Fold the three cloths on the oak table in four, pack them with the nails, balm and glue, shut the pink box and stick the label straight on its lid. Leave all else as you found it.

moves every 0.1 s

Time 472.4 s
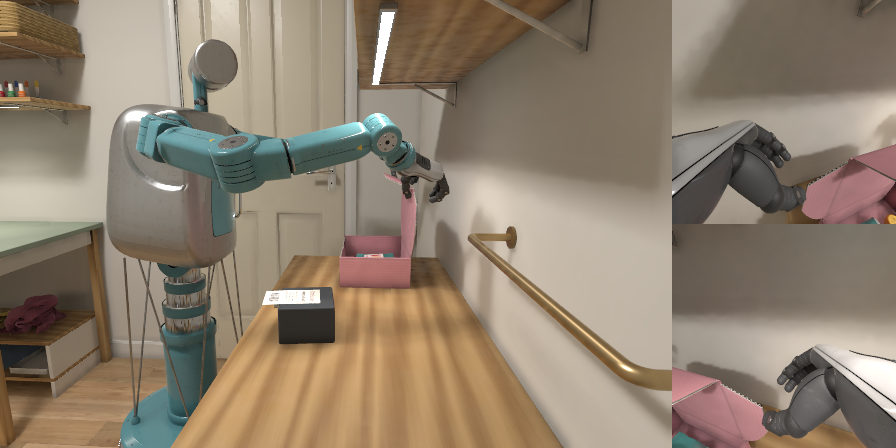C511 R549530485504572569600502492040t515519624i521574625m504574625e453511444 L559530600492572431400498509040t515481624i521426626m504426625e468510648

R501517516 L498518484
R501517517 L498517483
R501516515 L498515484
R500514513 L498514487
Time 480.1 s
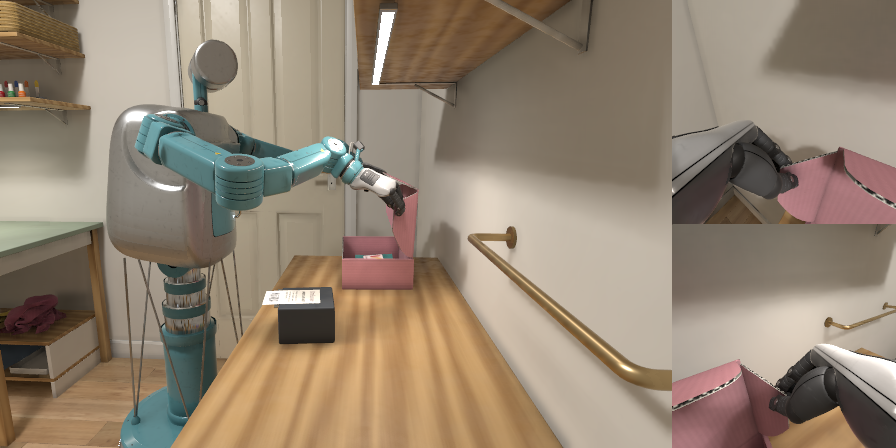C511 R539541501554574542560501420000t516538624i522551626m504550625e452519446 L544541585552573455436498423000t514463624i521450626m505447625e465519649

L494500493500493500500
L494500492500493501500
L495500491501493501500
L495500491501494500500
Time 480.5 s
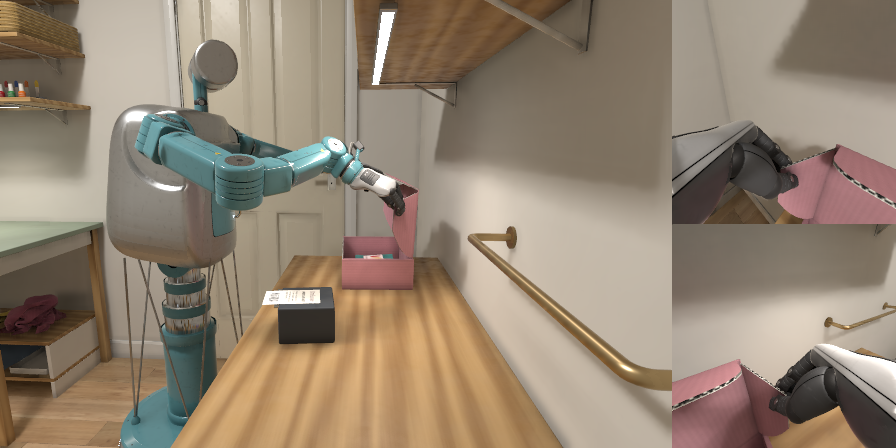C511 R539541501554574542560501420000t516538624i522551626m504550625e452519446 L542541583556573461444498417000t515463624i521450626m505447624e468520644

L495500491500496500500
L496500492500497501500e505498491
L497500494500498501500t504492498m499502499
L498500495500498501500
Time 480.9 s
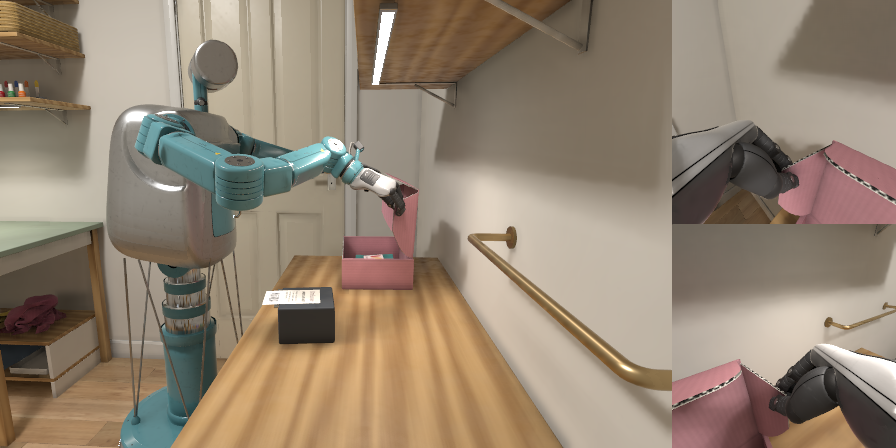C511 R539541501554573542560501420000t516538624i522551626m504550624e452519446 L541541581558573464448498415000t515463625i521449626m505448624e469520641

hold
R500500502
hold
Rt502527488
hold
R499500503500500500500t502522490i497483492m500495497 L500501498t503492497i499511495
R498500504500501500500t501519493i498485494m500496498 L500501497t503491497
